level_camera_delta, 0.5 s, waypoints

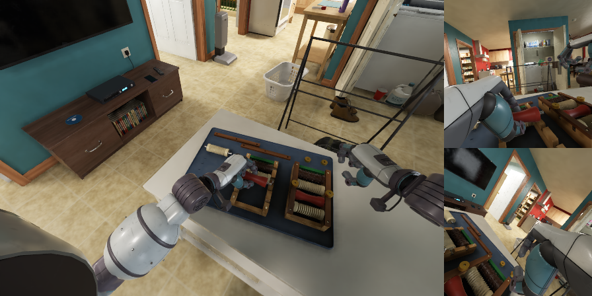R 388 511 353, -3 92 38, -8 -38 92, 11, tips 24 36 134, 26 81 135, 8 54 93. L 106 589 369, 61 77 16, -33 43 -84, 9, tips 21 -37 153, 24 -78 155, 9 -56 78. Camera 1472, 0 76 65, 100 0 0

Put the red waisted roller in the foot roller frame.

R499500500500500500501t500500499i499500500m500500500 L510524500503500498491t502488496i501512496m500500500
